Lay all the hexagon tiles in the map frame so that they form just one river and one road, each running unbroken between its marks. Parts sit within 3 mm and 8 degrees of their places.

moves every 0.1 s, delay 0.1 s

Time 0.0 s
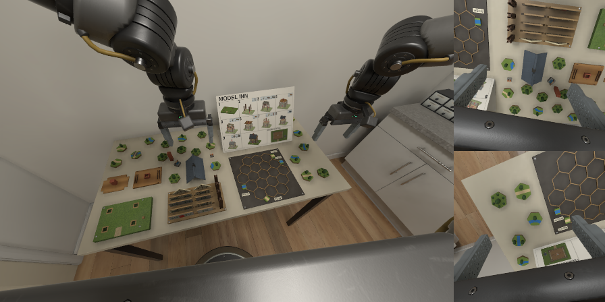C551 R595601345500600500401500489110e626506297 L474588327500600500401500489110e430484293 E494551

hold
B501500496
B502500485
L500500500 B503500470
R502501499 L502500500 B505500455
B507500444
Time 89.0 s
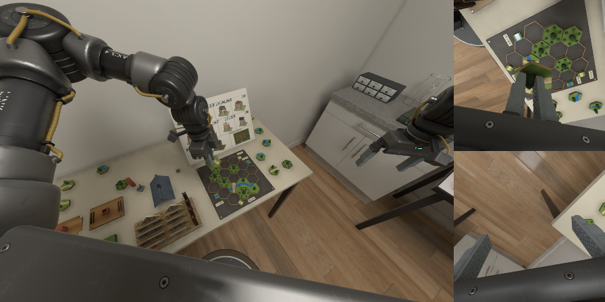C550 R622602316500600500401500516110e640507262 L489615328517598497519500598012e419526333 E509550

L529551480500506500500
L527552481500506499500
L524551483500507499500e534539505
L520547486500507500500e528536503
L516542489500506500500e525533501
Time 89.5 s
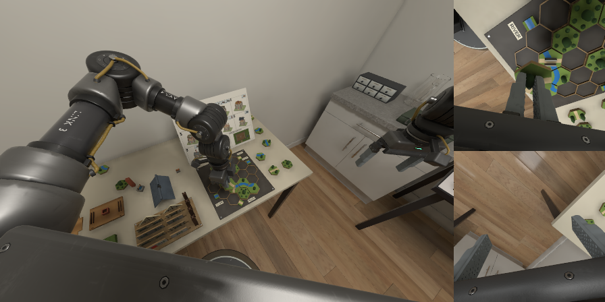C550 R622602316500600500401500516110e640507262 L504642318517598494530500595012e441549338 E509550

L510536492500504500500
L505530495501503499500
L502523498
L500517499
L500509500500500500500
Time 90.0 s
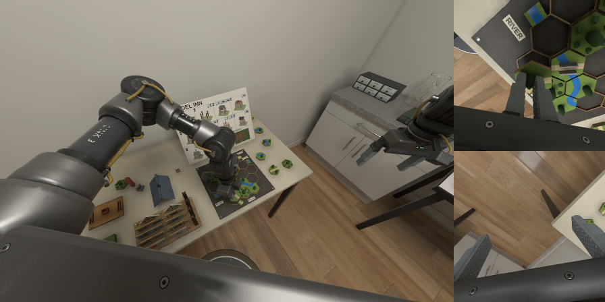C550 R622601316500600500401500516110e640506262 L507656315516598494536500593012e446558338 E509550

hold
hold
hold
L499502500
L499506500500501500500
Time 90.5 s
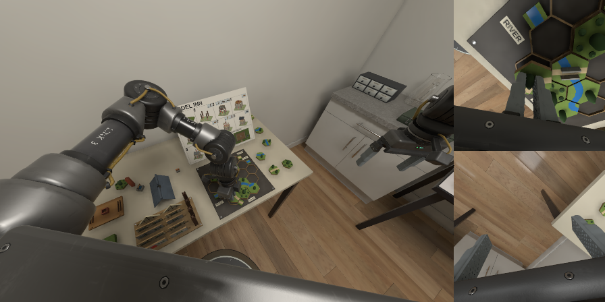C550 R622601316500600500401500516110e640506262 L508658315516598494536500593012e446560338 E509550

L499509500
L500509500
L500508500
L500507500
L500505500
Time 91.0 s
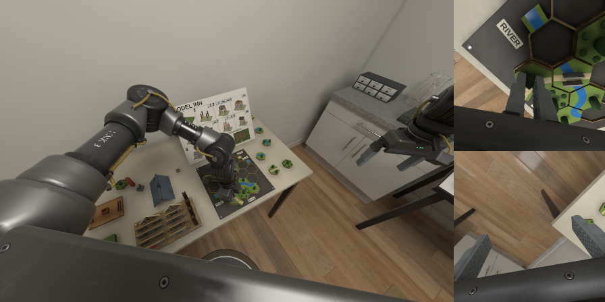C550 R622601316500600500401500516110e640506262 L507662315516598494537500593012e446563338 E509550

hold
hold
L500501500500500500510
L500501500500500500509
hold
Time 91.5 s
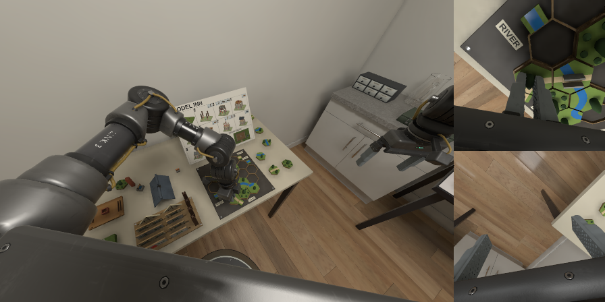C550 R622601316500600500401500516110e640506262 L507662315516599494536500593017e446564338 E509550

hold
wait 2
L500492500
L499484500
L494475502500504500500
L486471504500509501506e490471502
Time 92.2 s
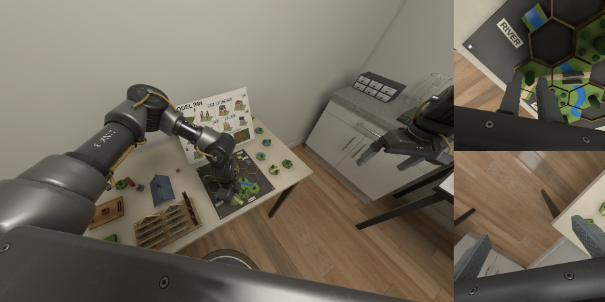C550 R622601316500600500401500516110e640506262 L507660315516599494536500593021e446562338 E509550

L474470507500513501500e477466503
L462473510501515501500
L450477511501515501500
L444478511501515502500
L439482509500515502500
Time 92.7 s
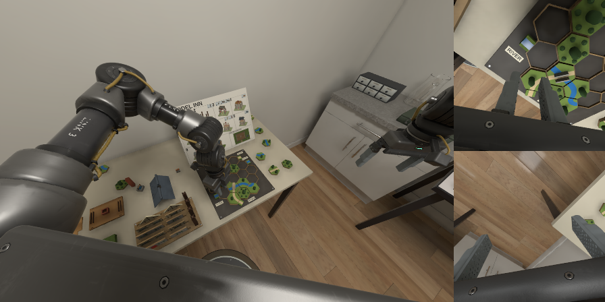C550 R622602316500600500401500516110e640506262 L491646319513599492556499583027e428547338 E509550

L438485507500515502500
L438488506501515501500e444483484
L438490505501515501500
L437492504501515501500
L438494503501515502500
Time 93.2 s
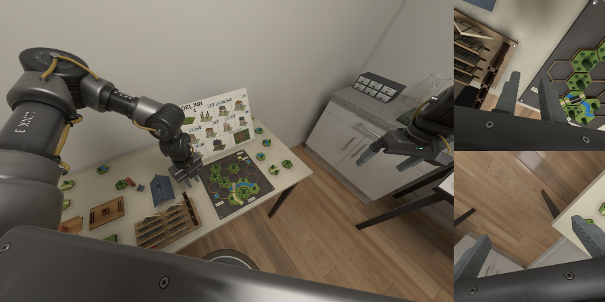C550 R622602316500600500401500516110e640506262 L464640322509599491573499568027e406540332 E509550

L437497502501515502500
L437498503501515501500e445507466
L436499503501515501500
L437500503501515501500
L437500504502515501500
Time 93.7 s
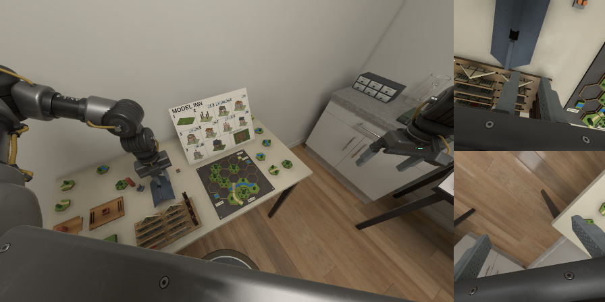C550 R622602316500600500401500516110e640507262 L434639324505599491588500548027e378541317 E509550

L437500505502515501500
L438500506502515501500
L437500506501515501500e470503461
L437500506501515501500
L437500507502515501500
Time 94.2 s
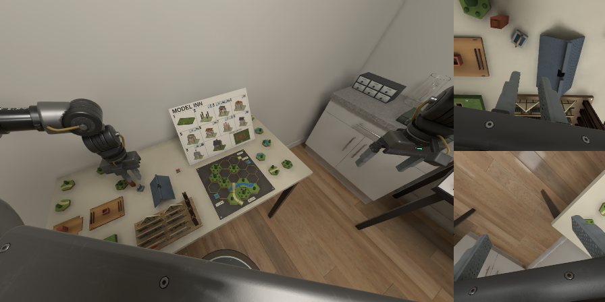C550 R622602316500600500401500516110e640507262 L404639326503600492597499525027e360544297 E509550

L437500506502515501500
L437500506502515501500
L438502504502515501500
L437504501502515501500
L438506498502515501500
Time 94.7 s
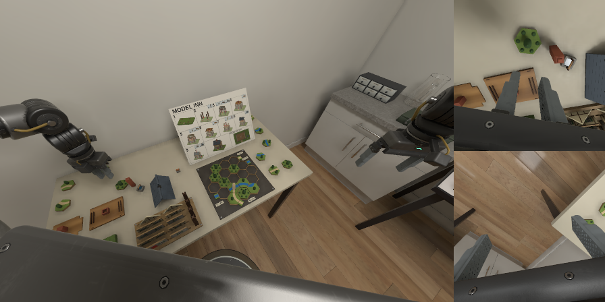C550 R622602316500600500401500516110e640507262 L374639329501600495600499500027e351548281 E509550

L438507494502516500500
L440510488502516500500
L442512483502515500500
L446514477502515501500
L451515473502515501500
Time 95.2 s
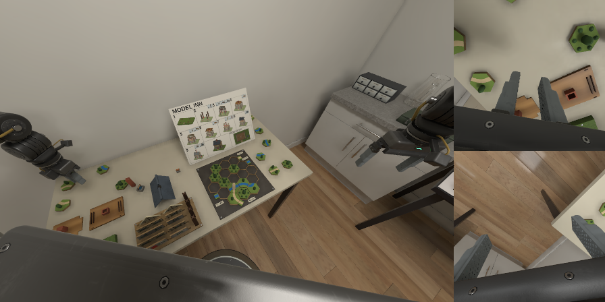C550 R622602316500600500401500516110e640507262 L345644324501600497597499475027e347553270 E509550

L458515472502515501500
L466515473502515500500
L473513475501515500500
L479512479501515500500e497500486
L486510485500512501500
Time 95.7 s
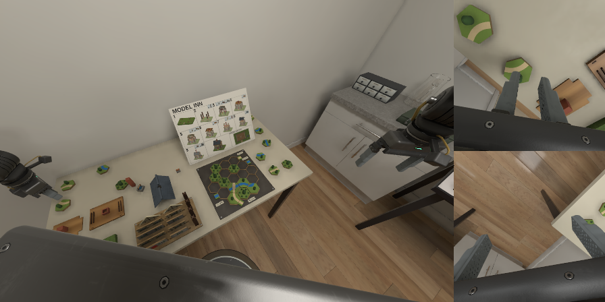C550 R622602316500600500401500516110e640507262 L326651311500600500588500452027e344557259 E509550

L492508490500509501500
L497504497
L499502499500502500500
hold
hold
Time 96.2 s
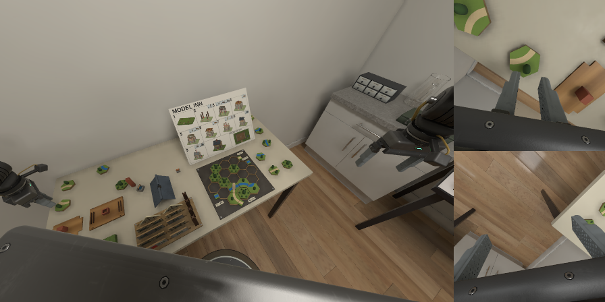C550 R622602316500600500401500516110e640507262 L322654307500600500581500441027e344557257 E509550

hold
L498503500
L496507501
L496515501
L498521501
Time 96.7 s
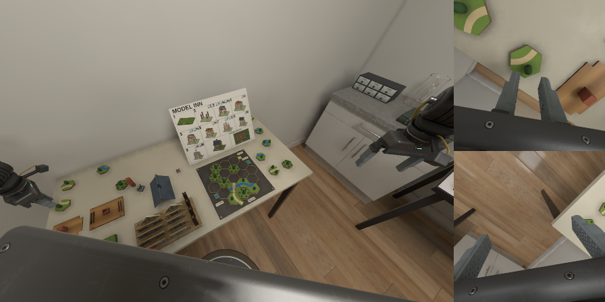C550 R622602316500600500401500516110e640507262 L321656307500600500581500441027e344557258 E509550

L500523500
L500521499500500500473
L501514500
L500508500
hold
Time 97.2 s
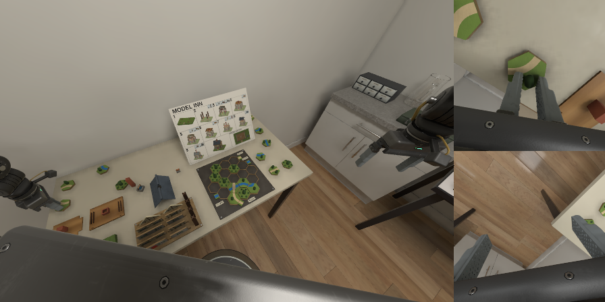C550 R622602316500600500401500516110e640507262 L321665307500600499581500441013e345558264 E509550

hold
hold
hold
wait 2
L500493500500499500500
L500485500501498500500
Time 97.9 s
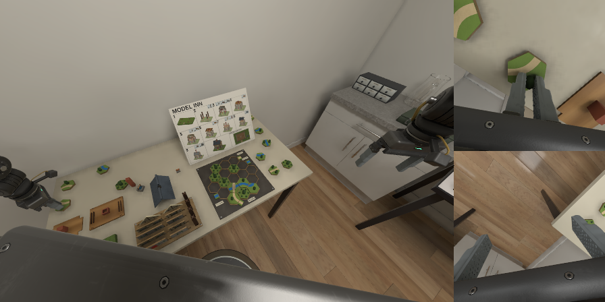C550 R622602316500600500401500516110e640507262 L320665307500600500581500441012e345558265 E509550

L501474503501493500500
L503467506500488500500
L508461517499485500500
L514461527499485500500
L521466539499485500500
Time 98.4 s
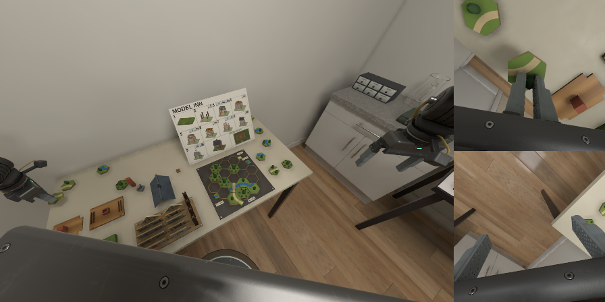C550 R622602316500600500401500516110e640507263 L322651311500600500589500454012e344557260 E509550

L528473546500484500500
L535479548500484500500
L540482546500484500500
L546485541500485500500
L551487535500485500500
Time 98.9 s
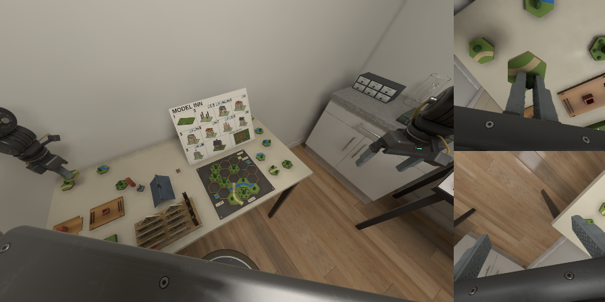C550 R622602316500600500401500516110e640507262 L337639332500600500598500479012e348553274 E509550

L556490527500484500500
L558492520500484499500
Re500500500 L561495513500484499500e510494520
L562497508500485499500e510490519
L564499503500484500500e513489522
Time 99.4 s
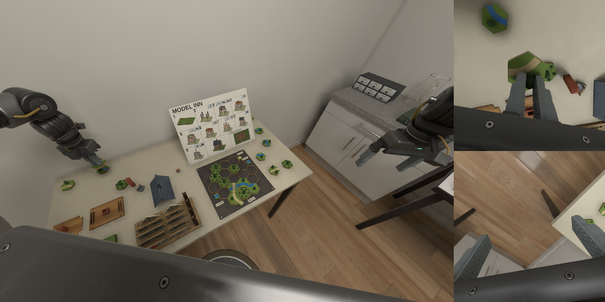C550 R622602316500600500401500516110e640507262 L365636343500600500600500505012e353551286 E509550

L563500500500484500500e514492523
L563500497500484499500e516496524
L563500496500485499500e516493525
L564500495500484499500e523490531
L563500495500484499500e526490533
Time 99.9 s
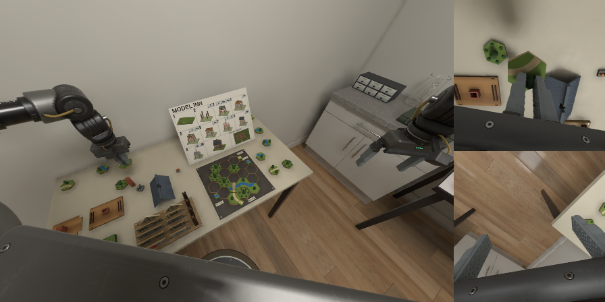C550 R622602316500600500401500516110e640507262 L395635343499600501595501530012e359547297 E509550

L564500495499484499500
L563500495499484499500
L563500496500484500500
L564500498500484500500
L565500498500485500500e550492538
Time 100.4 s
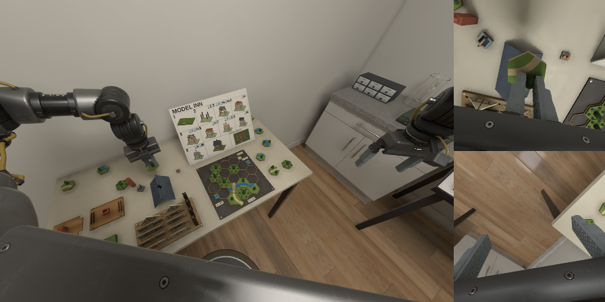C550 R622603316500600500401500516110e640507262 L425636341499600500584500554012e374545313 E509550

L564500499500485499500e552487534
L563500500500484500500e556490532
L562500502500484500500e555498528
L563503502500484500500e557502525
L563506503500484499500
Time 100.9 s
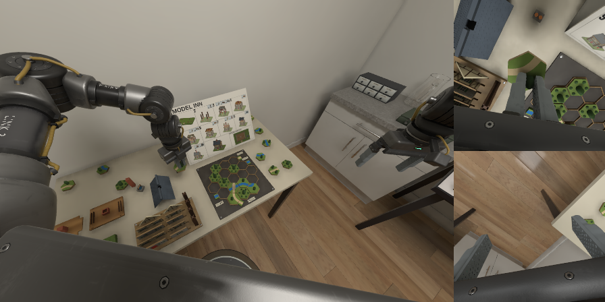C550 R622602316500600500401500516110e640506262 L456636341499600500568501574012e399541330 E509550

L563508503500484499500
L562510504500485500500
L562513504501485500500
L561515504501485500500
L559517503501484500500e560517502
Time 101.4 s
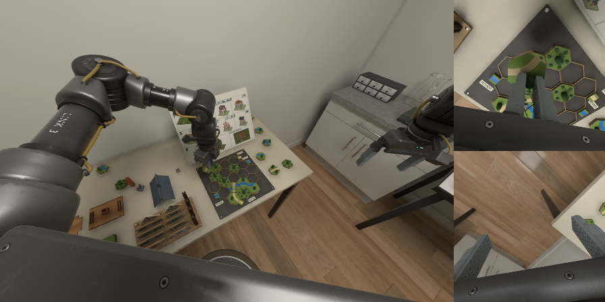C550 R622601316500600500401500516110e640506262 L486640343499600500546501589012e428545338 E509550

L556519503500484500500e557517499
L549522502500484499500e549519497
L540524502501485499500
L525526502501488500500
L514526501501492500500
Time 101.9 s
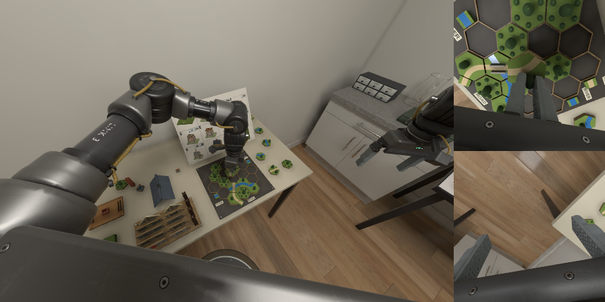C550 R622602316500600500401500516110e639506262 L509650344500600500522500597012e453555337 E509550

L505522501500495500500
L501517500
L499509500
hold
hold
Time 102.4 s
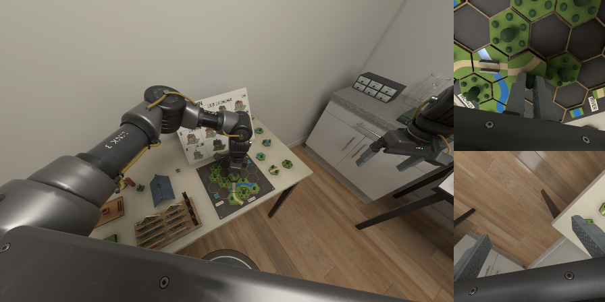C550 R622602316500600500401500516110e640506262 L512659344499600500516501599012e459562336 E509550

L500500500
hold
L500502500
L500505499500501499500
L500508499
L499509500
L499509500
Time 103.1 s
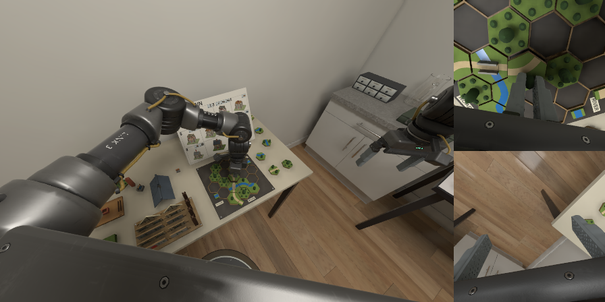C550 R622602316500600500401500516110e640506262 L512660344500600500517500599012e458564336 E509550

L500508500
L500505500
L500502500501500500500
L500502500
hold
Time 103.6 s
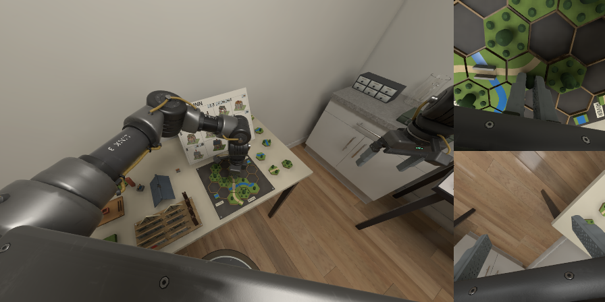C550 R622602316500600500401500516110e640506262 L512663344500600500517500599012e458566336 E509550

hold
L500502500500500501510
L500502500500500501509
hold
hold
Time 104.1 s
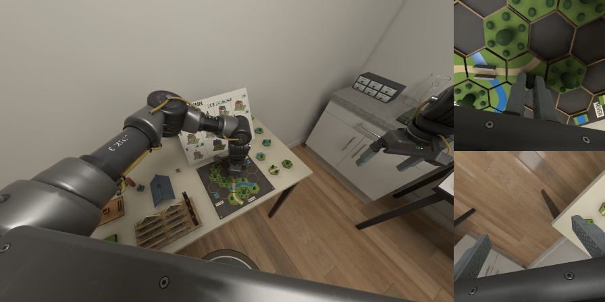C550 R622602316500600500401500516110e640506262 L512663344500600500517500599012e459566336 E509550

hold
hold
hold
hold
hold
L500492500
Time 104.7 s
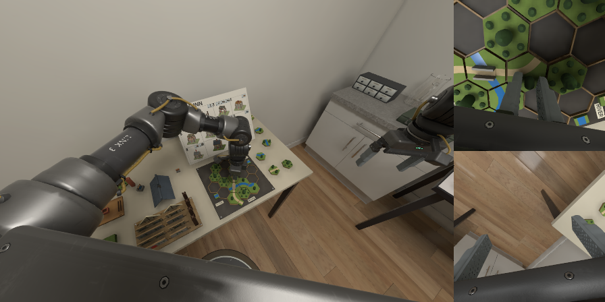C550 R622602316500600500401500516110e640506262 L512664344500600500517500599021e459566335 E509550

L499484500500499499500
L495475501500495499500
L488471500500490499507
L477470501499486499500
L464472502499485498500e457480507
